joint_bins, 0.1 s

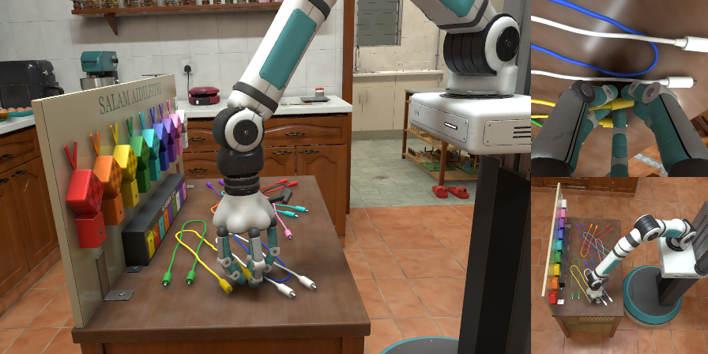R joints -27 51 94 5 35 -53, 559 268 820, -2 4 -100, 24 97 4, 23, tips 0 -17 147, 16 -5 147, 15 20 147, -9 13 147, -19 -5 147. Torso joints 722. Base. Camera 515 908 1184, 1 -96 -28, -100 0 -4

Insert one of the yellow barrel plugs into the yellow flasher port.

129 127 129 128 129 127 33 128 128 128 129 128 128 128 128 128 129 127 128 128 128 128 128 128 128 128
